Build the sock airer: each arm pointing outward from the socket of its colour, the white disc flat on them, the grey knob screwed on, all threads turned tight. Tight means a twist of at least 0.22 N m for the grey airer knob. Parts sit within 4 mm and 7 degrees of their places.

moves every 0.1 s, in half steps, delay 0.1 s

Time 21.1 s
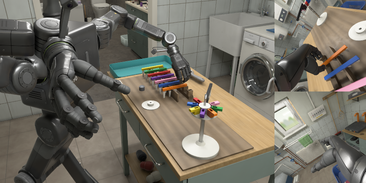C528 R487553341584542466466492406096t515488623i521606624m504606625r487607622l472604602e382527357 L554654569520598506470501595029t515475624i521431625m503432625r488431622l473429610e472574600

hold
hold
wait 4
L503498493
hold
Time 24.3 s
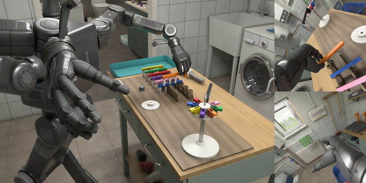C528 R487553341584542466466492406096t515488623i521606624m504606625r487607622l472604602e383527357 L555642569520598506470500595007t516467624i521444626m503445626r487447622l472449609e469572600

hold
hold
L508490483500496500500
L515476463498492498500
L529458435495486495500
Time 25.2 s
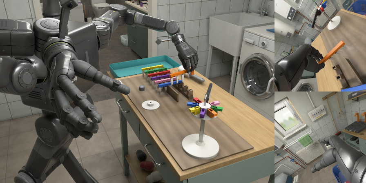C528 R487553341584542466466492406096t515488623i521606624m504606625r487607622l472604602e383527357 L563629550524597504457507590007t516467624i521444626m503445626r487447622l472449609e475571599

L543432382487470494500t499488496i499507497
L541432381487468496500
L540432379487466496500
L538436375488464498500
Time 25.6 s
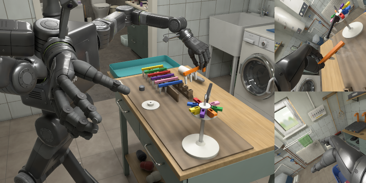C528 R487553341584542466466492406096t515488623i521606624m504606625r487607622l472604602e382527357 L572616527528596501440516578007t515467624i521444626m503445626r487447622l472449609e488573595

L531438372488462500500
L527440371488458502500
L520444366488454504500e623506405
L512450363491450507500e627496378
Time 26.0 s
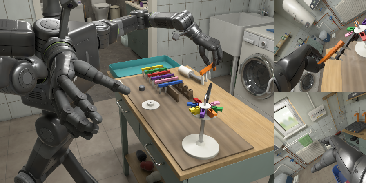C528 R487553340584542466466492406096t515488623i521606624m504606625r487607622l472604602e382527357 L578604502527596501422521558007t515467624i521444626m503445626r487447622l472449609e510576581

L501458360494444511500e624486354
L487470360498440514500t498489497e612478331
L475478360501436518500
L465484362505434519500e568462296
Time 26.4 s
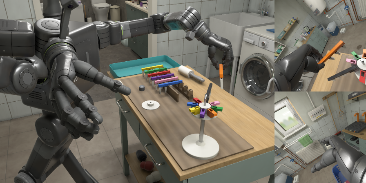C528 R487553340584542466466492406096t515488623i521606624m504606625r487607622l472604602e382527357 L577597475517598506404515524008t515467624i521444626m503445626r487447622l472449609e532572549

L461490364509432521500e540438292
L461506374511436519500e510424308
L465522390512444514500e488434336
L477548431509464507500e484464393
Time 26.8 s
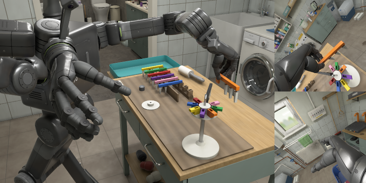C528 R487553340584542466466492406096t515488623i521606624m504606625r487607622l472604602e383527357 L570597449499599516402502480008t514467624i521444625m503445626r487447622l472449609e536560511

L489566469505482503500e490486445
L497576496e496494484
L499572504e499502496
L499554504
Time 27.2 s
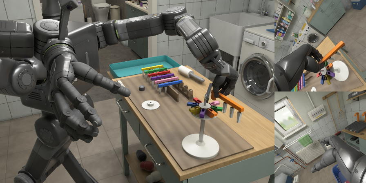C528 R487553340584542466466492406096t515488623i521606624m504606625r487607622l472604602e383527357 L567610443494598519405501468008t514467624i521444625m503445626r487447622l472449609e535558504

L498536500
L498516498
L498506500
hold
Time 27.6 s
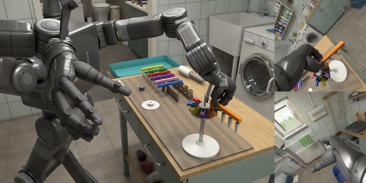C528 R487553340584542466466492406096t515488623i521606624m504606625r487607622l472604602e382527357 L567617442494598519405501468008t514467624i521444625m503445626r487447622l472449609e535560504

hold
hold
hold
hold
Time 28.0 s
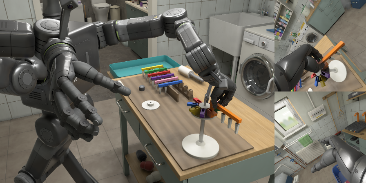C528 R487553340584542466466492406096t515488623i521606624m504606625r487607622l472604602e382527357 L567617443494598519405501468008t514467624i521444625m503445626r487447622l472449609e535560504

L497496507
hold
hold
L499498504
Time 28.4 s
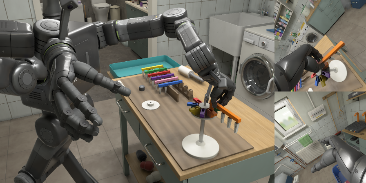C528 R487553340584542466466492406096t515488623i521606624m504606625r487607622l472604602e382527357 L567617443494598519405501468008t514467624i521444625m503445626r487447622l472449609e535560504

hold
hold
L501502504502496502500
L501504504505494503500
L501506504505496503500
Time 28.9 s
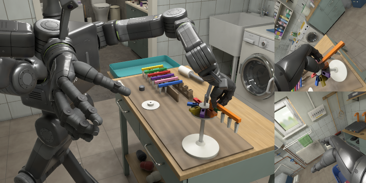C528 R487553340584542466466492406096t515488623i521606624m504606625r487607622l472604602e382527357 L567617443493598520406500466008t514467624i521444625m503445626r487447622l472449609e535561503

L498508502
L498512502
L498514502500500500500t500488496m501503498
L499516504
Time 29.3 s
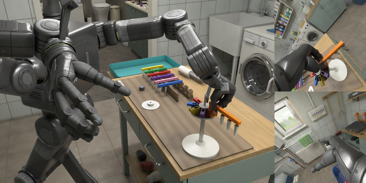C528 R487553340584542466466492406096t515488623i521606624m504606625r487607622l472604602e382527357 L567620443492597521406500466008t514467624i521444625m504445626r487447622l472449609e535562503

L499518504
L499520504
L500518502
hold
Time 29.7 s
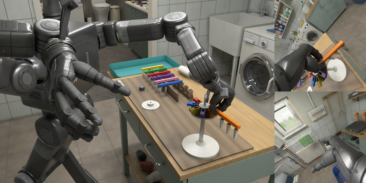C528 R487553340584542466466492406096t515488623i521606624m504606625r487607622l472604602e382527357 L567624443492597522406500466007t515467624i521444626m504445625r487447622l472449609e536564502

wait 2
Lt499494499i500504499m500502500r500501500
L499498504t499500500i500501500m500501500r500501500
Lt500501500i500499500m500499500r500499500l500499500
L499498504t500501500i500498500m500498500r500498500l500498500
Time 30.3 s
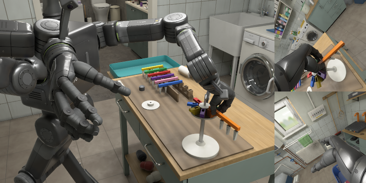C528 R487553340584542466466492406096t515488623i521606624m504606625r487607622l472604602e382527357 L567624443492597522406500466009t515468624i521444626m504444626r487447622l472449609e536565502

L498496502t500502500i500497500m500497500r500497500l500497500
L498494502t500502500i500497500m500497500r500496500l500496500
L500484502t500508500i500490500m500489500r500489500l500490500
L500470502t500506500r501491499l500486500
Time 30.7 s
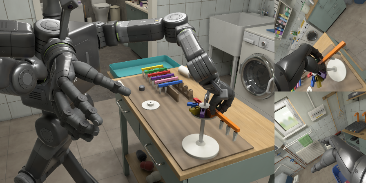C528 R487553340584542466466492406096t515488623i521606624m504606625r487607622l472604602e382527357 L567623443492597522406500466015t515470624i521440626m504441626r487443622l472445609e536564502

L501440504t500503500r501491500e494462503
L498418512500504500500r500495500l500491500e490436514
L491422550495520495500e495430574
L486444593491538491500r500498500e499450642
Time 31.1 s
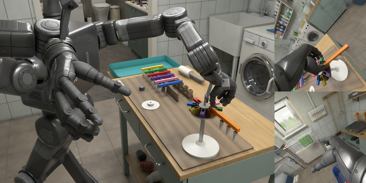C528 R487553340584542466466492406096t515488623i521606624m504606625r487607622l472604602e382527357 L567612445493597521405500468028t515475624i521432626m504432626r488432622l472431609e535554508

L481474630488554488500e493480695
L479496645487562484500e476516716
L475510645489562483500e452544720
L475512641493560483500e423558712
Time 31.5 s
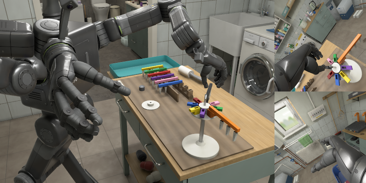C528 R487553340584542466466492406096t515488623i521606624m504606625r487607622l472604602e383527357 L564607469509599513400509504028t515475624i521432626m504432626r488431622l472429609e530555548

L476516637497558482500e391568704
L476520637501556482500e362580687
L476526639506554483500e336586662
L479532641508550485500
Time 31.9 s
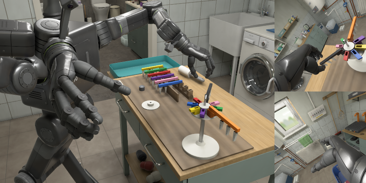C528 R487553340584542466466492406096t515488623i521606624m504606625r487607622l472604602e382527357 L560611495525597505412520542028t515475624i521432626m504432626r488431622l472429609e505570585

L480538638510546486500
L482546638512544488500
L486548634515540490500e344548540
L487550627515536494500e376526521
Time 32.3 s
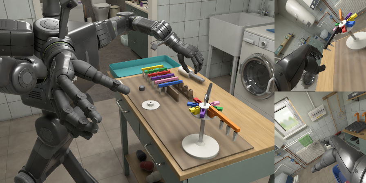C528 R487553341584542466466492406096t515488623i521606624m504606625r487607622l472604602e382527357 L556619523535594502431524568028t515475624i521432626m504432626r488431622l472429609e471582600

L486556625518532495500e402514509
L486560625520530497500e424508503
L486564625520528499500e441516499
L486566623520528501500e461522496
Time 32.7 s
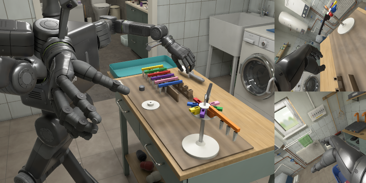C528 R487553340584542466466492406096t515488623i521606624m504606625r487607622l472604602e382527357 L554630549538592505448517584028t515475624i521432626m504432626r488431622l472429609e454585601

L486566621521528503500e477524495
L486566623521528503500e483528494
L489568603518522501500e493526495
L491572578514518500500e503522495
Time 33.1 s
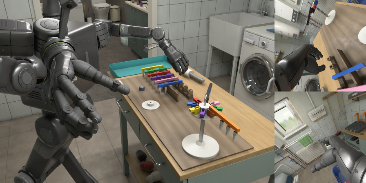C528 R487553341584542466466492406096t515488623i521606624m504606625r487607622l472604602e383527357 L551643573538592510464505593028t515475624i521432626m504432626r488431622l472429609e451591600

L494562543
L498544516504504501500
L500522502
hold
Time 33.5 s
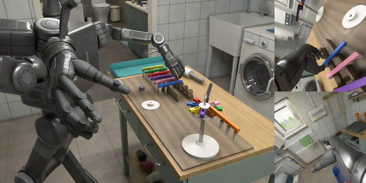C528 R487553341584542466466492406096t515488623i521606624m504606625r487607622l472604602e383527357 L549655582539591512470501595028t515475624i521432626m504432626r488431622l472429609e452593599

hold
L501498496
hold
L501502496t500496500i500504500m500504500r500504500l500504500
L503514495t501495499i500504499m500502499
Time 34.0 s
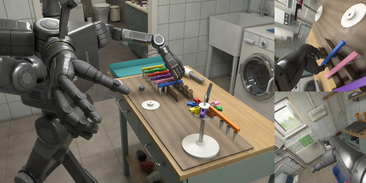C528 R487553341584542466466492406096t515488623i521606624m504606625r487607622l472604602e383527357 L549655581539591512469500595027t515474624i521432626m504432626r488432622l472430609e452593599

L503524493502500500500t500499500i500502500r500505500l500504500
L503526493t500496500i500506500m500505500r500504500l501504500
L501522496i500505500m500504500r500505500l501505500
L502514498t500496500i500506500m500505500r500505500l500505500
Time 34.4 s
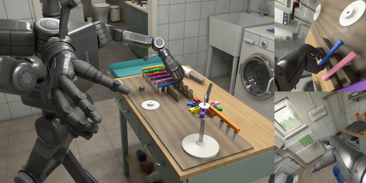C528 R487553341584542466466492406096t515488623i521606624m504606625r487607622l472604602e383527357 L550660581539591513469500595016t515469624i521439626m504437625r488438622l473436609e453594599

L502508500t500496500i500506500m500505500r500505500l500504500
Lt500496500i500506500m500505500r500505500l500504500
L500500498t500496500i500503499m500505500r500505500l500505500
Lt500501500i500501499m500505500r500505500
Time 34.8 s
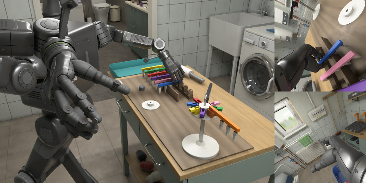C528 R487553341584542466466492406096t515488623i521606624m504606625r487607622l472604602e383527357 L550661581539591513469500595009t515467625i521443626m504442626r488444622l472441609e454594599

Lt500497499i500504499m500501500r500506500l500506500
Lt501492498i499506499m500501499
L502496498t501487496i499508498m500501498
L502490500t502486496i499508497m500503498r500502499
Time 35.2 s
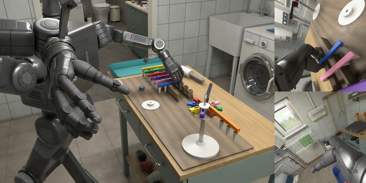C528 R487553340584542466466492406096t515488623i521606624m504606625r487607622l472604602e383527357 L550661581539591513469500595008t515467625i521444626m504443625r487448622l472447609e454594599

L502480500i500509497r500503499l500501500
L502460498t501487496
L500442498
L500426498i499509497r501503499
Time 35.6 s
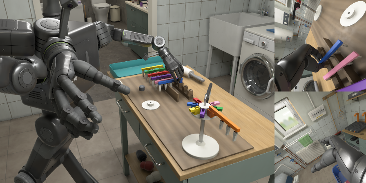C528 R487553341584542466466492406096t515488623i521606624m504606625r487607622l472604602e383527357 L550655581539591513469500595008t515466624i522444626m504443625r487449622l472448609e452592599

L502422498
L502436498
L502458498
L502480498
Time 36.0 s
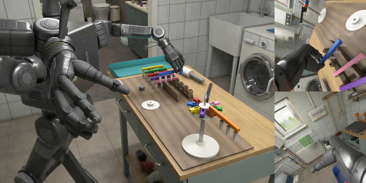C528 R487553341584542466466492406096t515488623i521606624m504606625r487607622l472604602e383527357 L550642581539591513469500595008t515466624i522444626m504443625r488449622l472448609e451589600

hold
hold
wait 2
L501498496
L503498493
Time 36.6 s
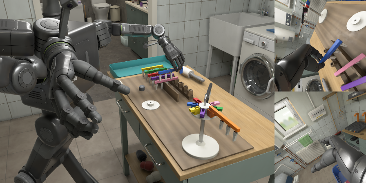C528 R487553341584542466466492406096t515488623i521606624m504606625r487607622l472604602e383527357 L550642581539591513469500595008t515466624i522444626m504443625r488449622l472448609e451589600

L503498491
hold
hold
hold
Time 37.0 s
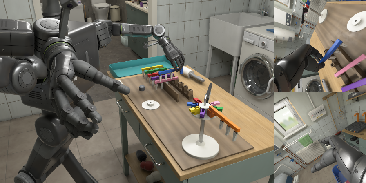C528 R487553341584542466466492406096t515488623i521606624m504606625r487607622l472604602e383527357 L550642580539591513469500595008t515466624i522444626m504443625r488449622l472448609e451589600

L502490484500504500500
L499480464500508502500
L498464434500512502500e506496501
L496450408503516504500
L495440387503520504500
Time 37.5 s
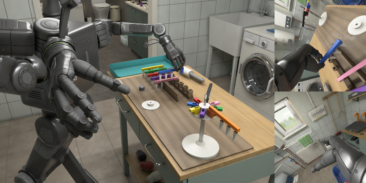C528 R487553341584542466466492406096t515488623i521606624m504606625r487607622l472604602e383527357 L550637572539592511475499597008t515466624i522444626m504443625r488449622l472448609e453587600

L492438380503522504500t500488496r500503498
L492440378500522502500
L494442378498522502500e555486500
L494446378499522504500e568486496
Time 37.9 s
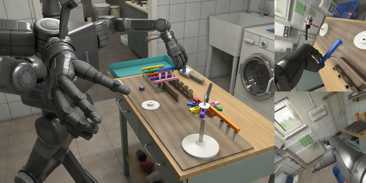C528 R487553340584542466466492406096t515488623i521606624m504606625r487607622l472604602e383527357 L548625548538592506490497599008t515466624i522444626m504444625r487450622l472448609e462583601

L493448376501522504500e581488490
L493448376500522502500
L493452374498524500500
L493458374496524501500
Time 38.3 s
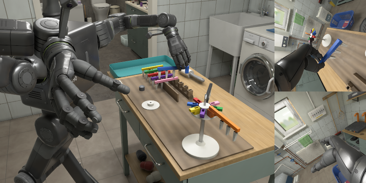C528 R487553341584542466466492406096t515488623i521606624m504606625r487607622l472604602e383527357 L546615524537593501505497600008t515466624i521444626m504444625r487450621l472448609e479579598

L493462372496524501500
L493468372496524501500
L493472370496526501500
L493478372494526501500
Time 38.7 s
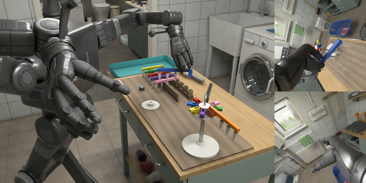C528 R487553340584542466466492406096t515488623i521606624m504606625r487607622l472604602e382527357 L545608498536593493521499598008t515466624i521444626m504444625r487450621l472448609e500572589

L493482370494526499500e594464425
L493492374493524497500
L493506386493522497500
L495534424496514499500t499488497i499510497m500501500
